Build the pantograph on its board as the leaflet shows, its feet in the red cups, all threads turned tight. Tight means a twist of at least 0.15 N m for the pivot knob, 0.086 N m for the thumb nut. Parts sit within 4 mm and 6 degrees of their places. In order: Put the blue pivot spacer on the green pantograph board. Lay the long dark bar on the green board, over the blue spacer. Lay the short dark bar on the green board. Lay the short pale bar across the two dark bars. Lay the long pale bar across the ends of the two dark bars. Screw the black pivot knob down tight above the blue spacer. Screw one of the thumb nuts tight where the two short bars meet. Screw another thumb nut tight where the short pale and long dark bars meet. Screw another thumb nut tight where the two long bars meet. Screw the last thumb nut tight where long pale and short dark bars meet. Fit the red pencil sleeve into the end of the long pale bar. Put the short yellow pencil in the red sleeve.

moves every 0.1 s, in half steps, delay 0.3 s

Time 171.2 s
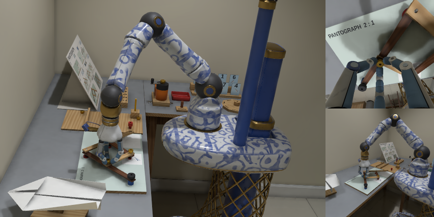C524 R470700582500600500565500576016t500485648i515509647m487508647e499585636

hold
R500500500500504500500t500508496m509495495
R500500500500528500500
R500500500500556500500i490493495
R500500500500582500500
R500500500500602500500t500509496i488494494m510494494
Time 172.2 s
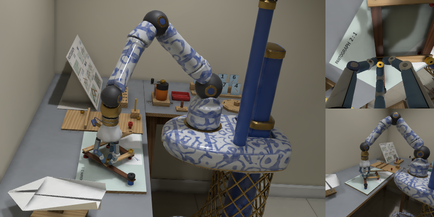C524 R470700582500600500599500516013t500486646i514507647m488507646e502583632

R502500500500610498500
R502500500500610500500
R502500500502612500500
R502500500502612498500
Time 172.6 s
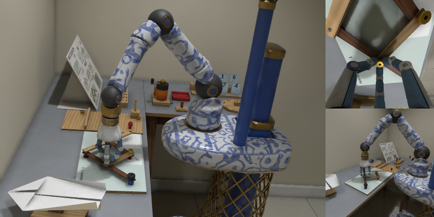C524 R469700582500600499578500438013t500486647i513507646m488507646e506580626

R500502500500610500500
R500502500500612500500
R502500500500612500500
R500500498500610500500
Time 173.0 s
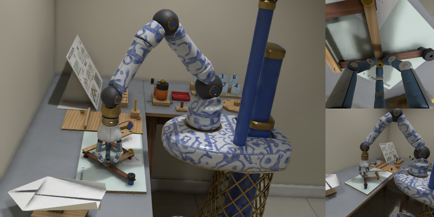C524 R469700582500600500506500400013t500486647i513507646m487506646e510578619

R500500500500612500500
R500500500500612500500
R500500498500610500500e523502463
R500500500500612500500t500512494i487493493
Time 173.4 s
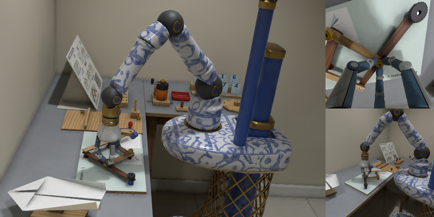C524 R470700582500600500430500429013t500486647i513508646m487506646e514578613

R500500500500612500500
R500500500500612502500
R498500500502610502500
R498500500500610500500
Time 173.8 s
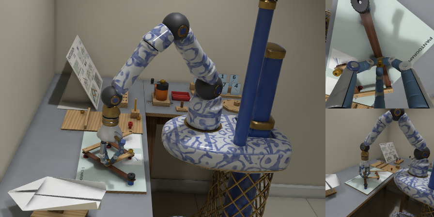C524 R470700582500600500400500505013t500486647i513508646m487507646e518578606

R498500500500612500500
R498500500500612502500
R498500500500612502500
R500500502500612500500
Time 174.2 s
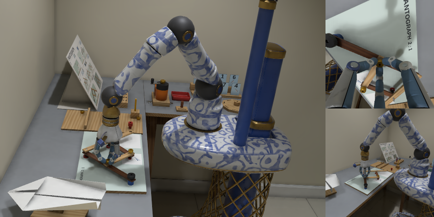C524 R470700582500600500436501577013t500486647i513508646m487507646e522579600

R500500502500612500500
R500500502502612500500
R500500502500612500500
R500500502500612502500
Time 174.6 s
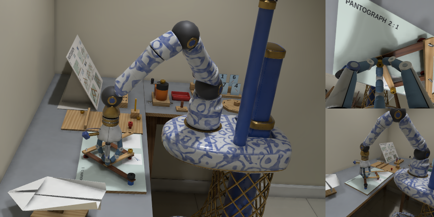C524 R470700582500600499515501599013t500486646i513508646m487507646e527581593

R500500502502610502500
R500500502502604500500
R500500502500564500500
R500500502500522500500
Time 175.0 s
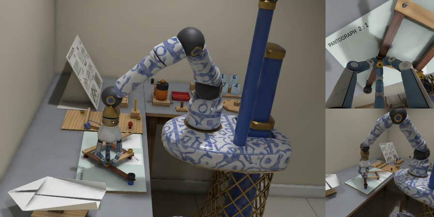C524 R470700582500600500584500555013t500486646i513508646m487507646e531585587

R500500502500504500500t500510495i490493494m511493494
Rt500511495i489493494m512493493
Rt500509496i491494495m510494495
Rt500503499i497498499m503498499
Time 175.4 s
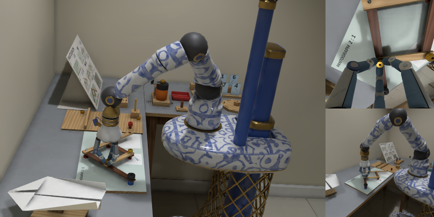C524 R470700582500600500598500518013t500486646i513508646m487507646e533588582

Rt500499500i500501500m499500500
Rt500499500i501501500m499501500
Rt500498500i502501500m499501500
Rt500498500i502501500m499501500
Rt500495500i504502500m496502500
Rm496503500
Rm498502500
hold
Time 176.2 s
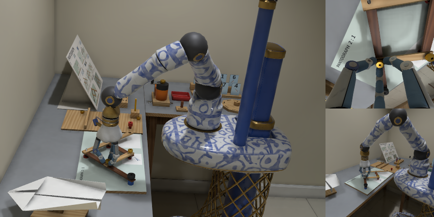C524 R470701582500600500598500519020t500483647i515509647m484508647e533588583

R500498500500492500500
R500498500500452500500
R500498500500408500500
R502498500500388498500
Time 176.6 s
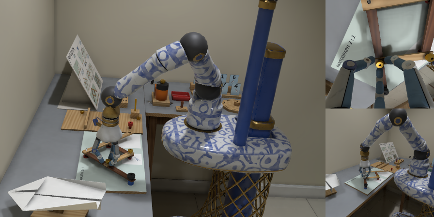C524 R470701582500600500598500519026t500479647i518511647m482511647e533588583

R502498500500386498500
R500500500500384500500e482484529
R500500500500384500500
R500500500500384500500
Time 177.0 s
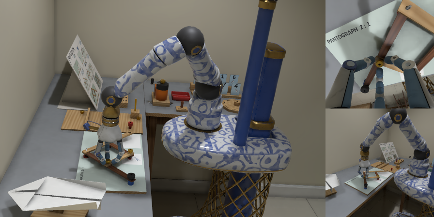C524 R470700582500600500565500576027t500479647i518511647m482511647e530585587

R500498500500384498500
R500498502500384498500
R500500500500386500500
R500500500500384500500
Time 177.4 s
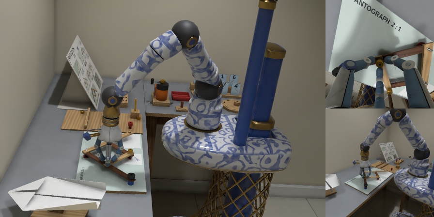C524 R470700582500600500483500599027t500479647i518511647m482511647e526581594

R500500500500384498500
R500500500500386498500
R500500500500386498500
R500498500498384498500
